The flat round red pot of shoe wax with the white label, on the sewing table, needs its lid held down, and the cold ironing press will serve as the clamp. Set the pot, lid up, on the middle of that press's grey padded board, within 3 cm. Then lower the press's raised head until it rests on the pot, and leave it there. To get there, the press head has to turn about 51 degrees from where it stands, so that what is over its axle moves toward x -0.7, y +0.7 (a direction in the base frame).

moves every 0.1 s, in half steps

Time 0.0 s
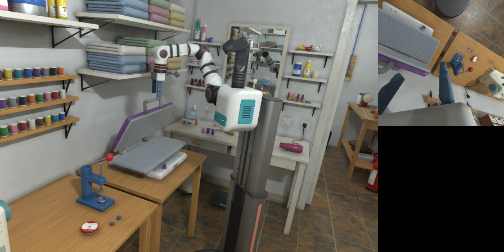C518 R467572585499600500537500407096e520512625

R502500497
R501500494495504502500
R499504490486510504500
R496506486477516503500
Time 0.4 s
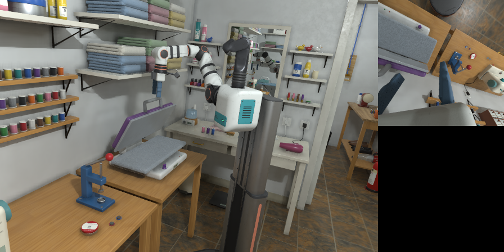C518 R466573584497600492532494405096e520514628

R492508482470520504500
R492508477466522504500
R491510475464522503500
R488510473465524501500
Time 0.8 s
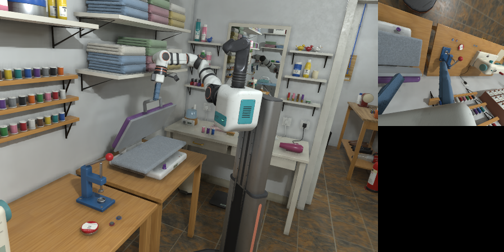C518 R464575580493595470519472406096e518526639

R484510471465524501500
R483512470463522500500
R479512468464522498500
R474514465465522497500
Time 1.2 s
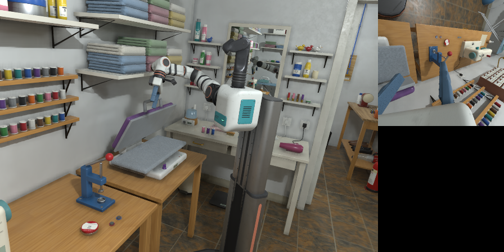C518 R460577573485582445500444417096e515546647

R473516462465522497500
R467514456465522497500
R460514453465522497500e482580488
R457516451465522497500e476598473
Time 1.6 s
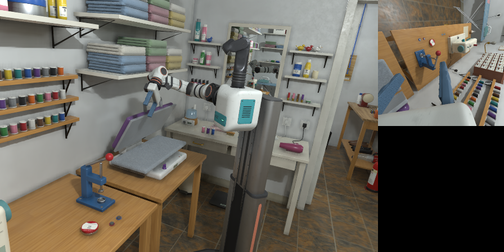C518 R452581564477565428486424437096e510568646

R451514445465524497500
R445516442465524497500
R442516440463524496500
R440514439464524494500
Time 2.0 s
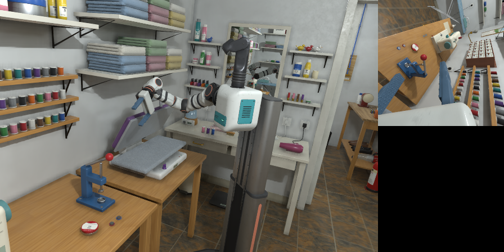C518 R440584552465544417474411464096e504592634

R440512439465524492500
R438512438467526493500
R436512439467526493500
R436514439467526493500
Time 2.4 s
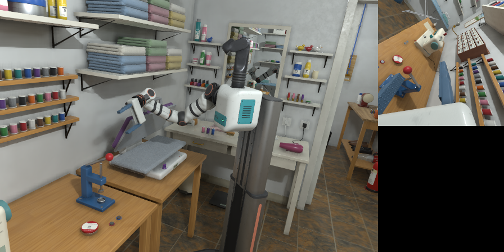C518 R427586540454527415465407490096e501607614

R437514440467526493500
R438512443467528493500
R439512445468528491500
R441514449468528491500
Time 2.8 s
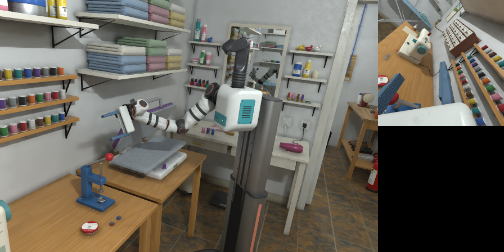C518 R411589525437506423460412525096e501613595

R447516452469530490500
R451516457470530488500
R453518460470530488500
R458518465471530486500
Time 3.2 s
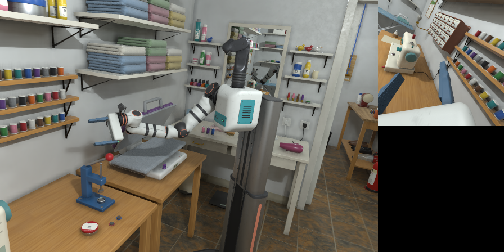C518 R400592515422496438462425553096e501613578

R463520468472530484500
R467524473476530482500
R471526477478530478500
R473522483477528476500
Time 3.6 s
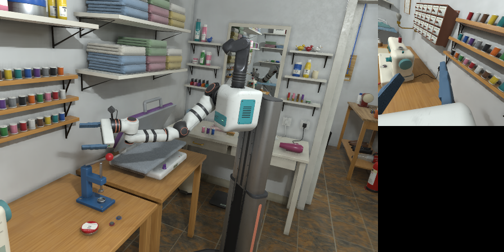C518 R393596508410497457466443575096e501607565

R477520487482526471500
R483518490484524468500
R488522489486522463500
R493516492488518459500
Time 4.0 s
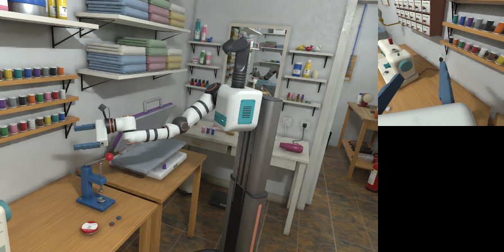C518 R390598506405512470468459585096e500598554

R502518492489512457500
R511520488492508457500
R519520483493504455500
R527518476493500455500
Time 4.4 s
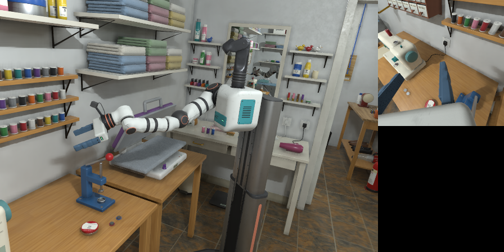C518 R392603501414542473461479590096e498589548

R536514472495496456500
R542510471496494459500
R543506472495492463500
R540502477496492470500
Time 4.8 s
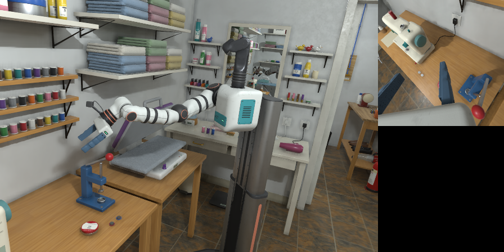C518 R400605495431564466452495588096e497581545

R532500484498494478500
R521498491499496486500
R511500497
hold
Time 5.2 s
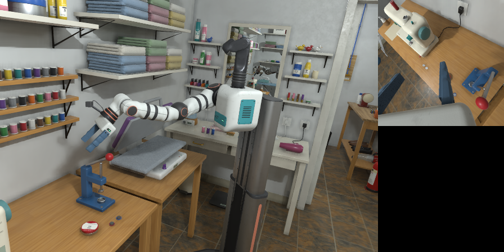C518 R404605493438570464450500586096e496579544

hold
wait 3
R504498500
R506498501
R504498500
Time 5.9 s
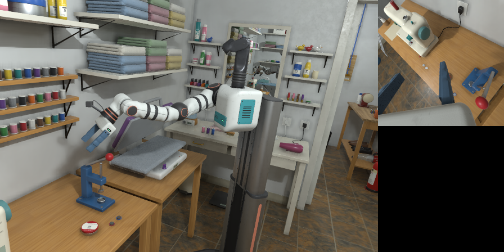C518 R404605493438570464450500587096e497579544

hold
hold
hold
R504502500
R504508500e500510500
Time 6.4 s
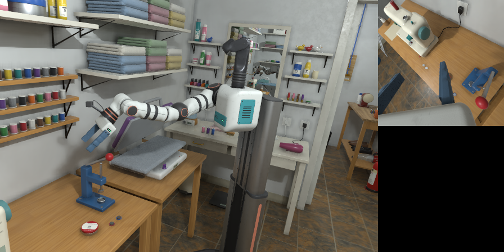C518 R404605493438569464450500587096e497579544

R503516499e498518499
R502522501e497524501
R502528501e500530500
R503536499e500536500
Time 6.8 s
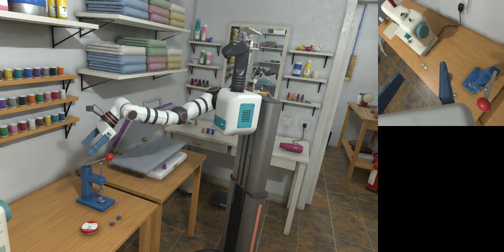C518 R404609493438570464450500587096e497585544

R503544499e500542500
R503548499e500544500
R503552499e500546500
R503548502e500544500
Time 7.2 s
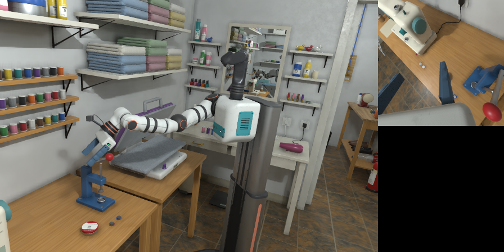C518 R404620493438569464450500587096e497594544

R503538502e500538500
R503532499e500534500
R503536499e498538499
R503540499e500542500
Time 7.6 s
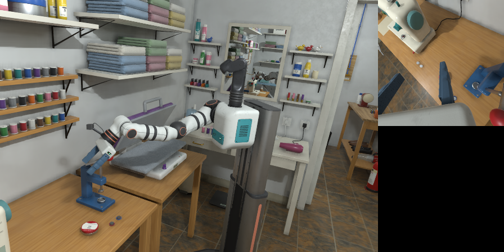C518 R404630493438569464450500587096e497603544

R503542499e500542500
R503542499e500542500
R504542500e500542500
R504536500e500538500
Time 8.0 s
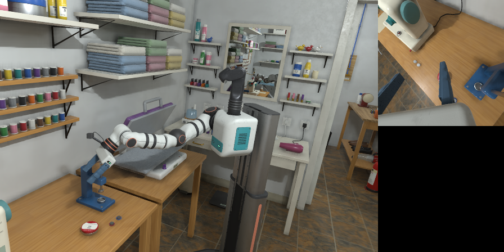C518 R404640493438569464450500587096e497613544

R502534501e500534500
R502536501e497536501
R502538501e500538500
R503536499e500538500
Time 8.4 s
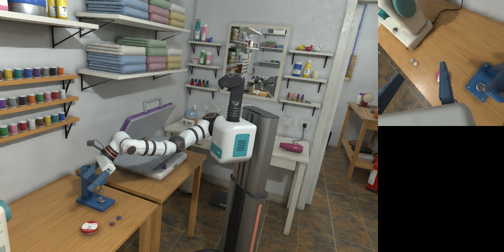C518 R404648493438569464450500587096e497621544

R503536499e500538500
R503540499e500540500
R503540499e500540500
R503540499e500540500
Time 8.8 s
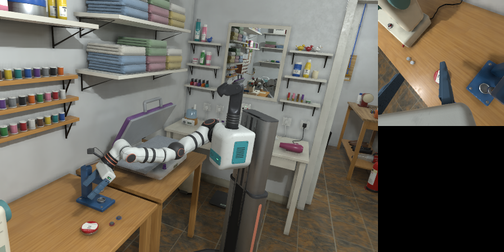C518 R404657493438569464450500587096e497630544

R503538499e500540500
R502540501e500542500
R502542501e500544500
R502542501e500544500
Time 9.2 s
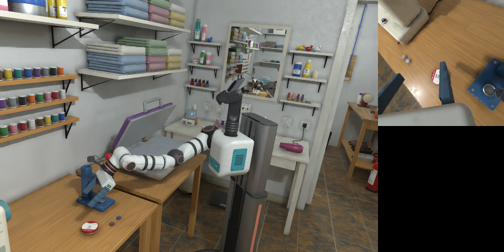C518 R404666493438569464450500587096e497639544

R503544499e500544500
R503542499e500544500
R503544499e500544500
R503544499e500544500
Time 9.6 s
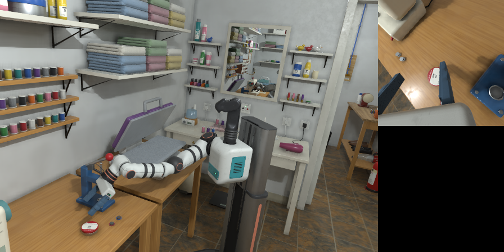C518 R404676493438569464450500587096e497649544

R502544501e500544500
R502542501e500544500
R502540501e500542500
R503534499e500538500
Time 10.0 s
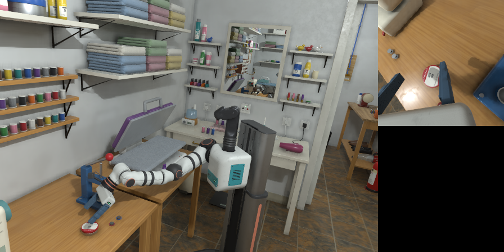C518 R404686493438569464450500587096e497659544

R503526499e498534499
R503518499e500524500
R502510501e500512500
hold
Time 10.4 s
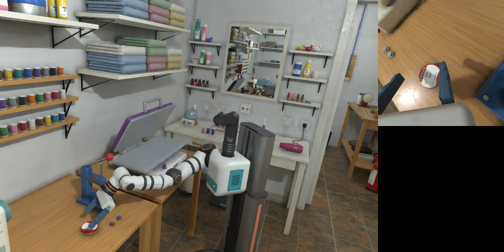C518 R404690493438569464450500587096e497665544

hold
R503500499
hold
hold
R501522498500498500500
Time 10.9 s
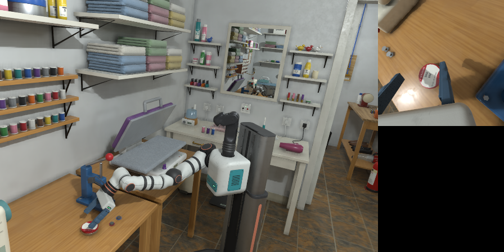C518 R404691493438569464450500586096e497665544

R502544497501496498500
R501548498501496498500
R503540499501496498500
R504534500
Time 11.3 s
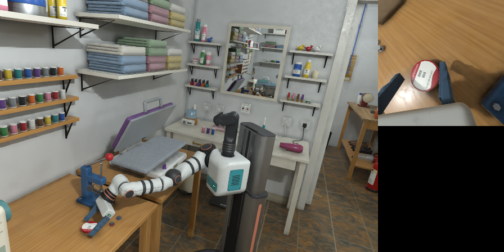C518 R404701492440571463447500585096e496666545

R503528499500498500483
R506516494500498500500
R509504489
hold
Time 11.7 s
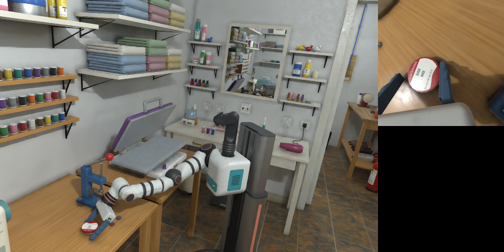C518 R405704491440571462447500585096e496666545

hold
hold
hold
R503498499500500500460
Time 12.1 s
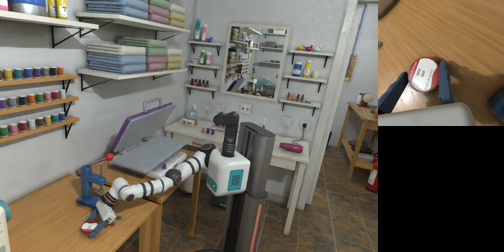C518 R405704491440571462446500584079e496665545

R503498499500500500460
R503498499500500500490
R502498501500500500490
R502498501500500500490
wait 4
R503496499
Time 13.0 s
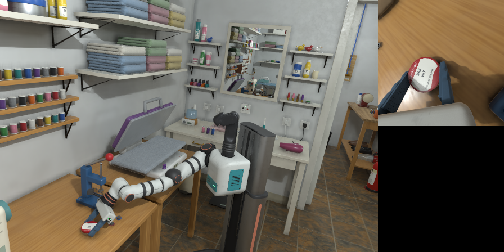C518 R405704491440571462447500584070e496665545

R503492499
R503484499e503490499
R504478500e502480501
R503472502e502472501
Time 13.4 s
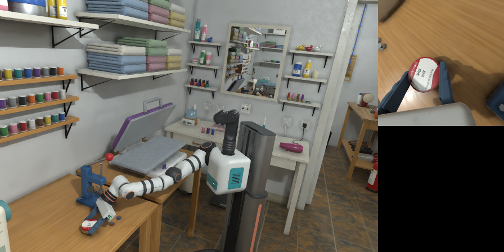C518 R405701491440571462447500585070e496663545

R502464501e500466500
R502458501e500464500
R503452499e500462500
R503458499e500464500
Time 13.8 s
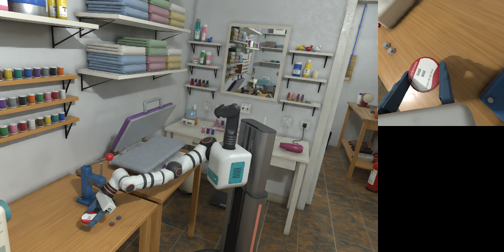C518 R405691491440571462446500584070e496655545

R503464499e500466500
R502466501e500468500
R502466501e502468501
R503468499e502468501
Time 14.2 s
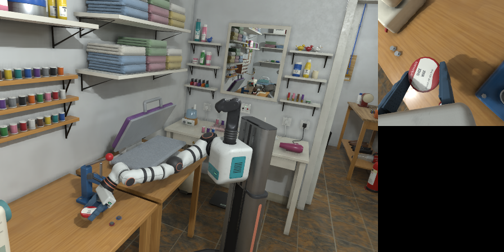C518 R405683491440571462447500584070e496648545

R503470499e500468500
R503468499e502468501
R502464501e502468501
R503466502e502468501
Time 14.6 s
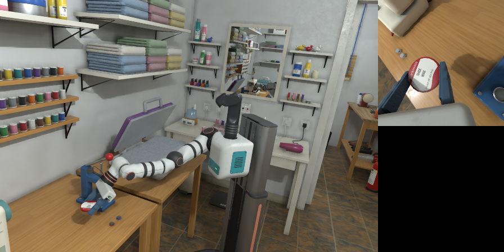C518 R405676491440571462446500584070e496641545

R503462502e500464500
R503460499e500460500
R503464499e500462500
R503464499e500464500
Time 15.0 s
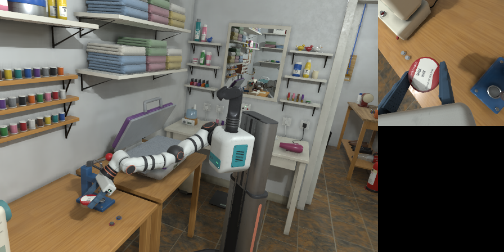C518 R405669491440571462447500585070e496633545

R503462499e500464500
R503464499e500466500
R502466501e500468500
R502468501e500470500
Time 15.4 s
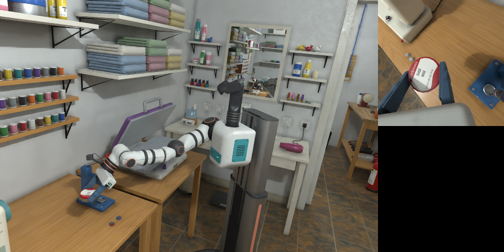C518 R405661491440571462446500584070e496626545

R502470501e500470500
R503470499e502470501
R503468499e502470501
R504472500e502470501
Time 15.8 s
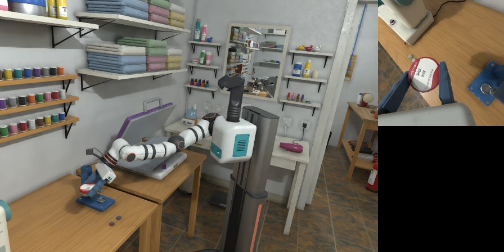C518 R405656491440571462447500585070e496620545

R504464500e502464501
R503458499e500460500
R503462499e500464500
R502468501e502468501
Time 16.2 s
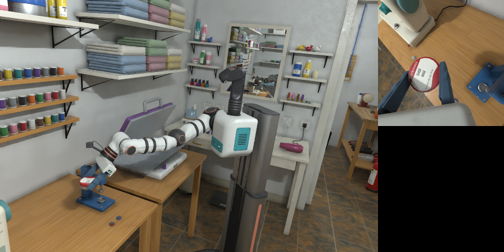C518 R405647491440571462447500584070e496612545

R502470501e500468500
R502470501e500468500
R504468500e500470500
R504466500e502468501
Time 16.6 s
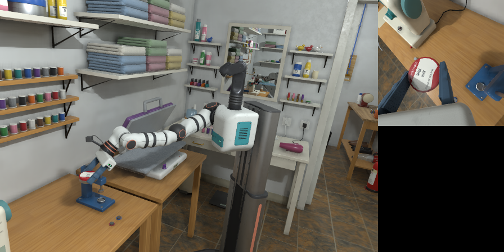C518 R405640491440571462446500584070e496605545

R503462499e502462501
R503462499e500464500
R502466501e500468500
R502472501e500470500
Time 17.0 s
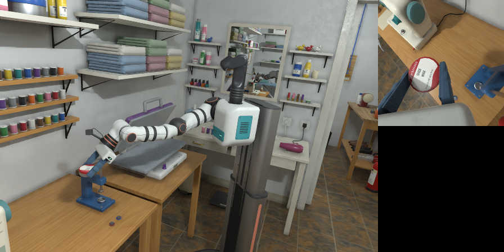C518 R405634491440571462447500584070e496598545

R503470499e502470501
R504468500e502470501
R504464500e502466501
R504462500e500462500
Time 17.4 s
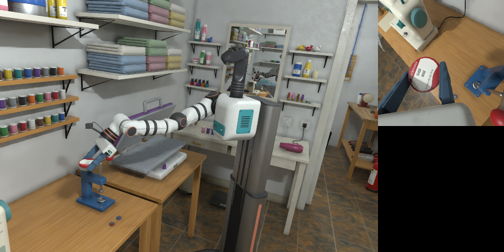C518 R405626491440571462447500584070e497591545

R503460499e500460500
R503464499e500464500
R502468501e500468500
R503470502e500470500
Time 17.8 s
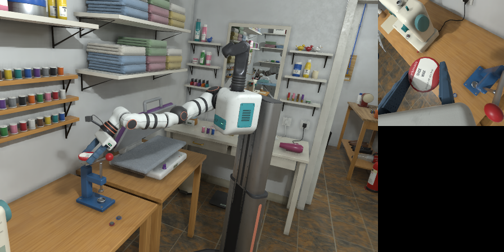C518 R405619491440571462447500584070e496583545

R504470500e502466501
R503474499e499462502
R503482499e499472502
R502486501e500488500
